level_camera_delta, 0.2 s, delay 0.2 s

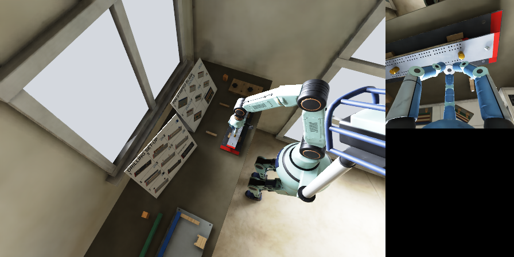R 243 1147 609, 2 100 1, -93 2 -36, 17, tips 0 -18 146, 14 7 146, -14 8 146. Base. Camera 1238, -3 88 47, 100 3 0

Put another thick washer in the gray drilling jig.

R478505423500494500485t500509496i494494497m507493496 B500500500
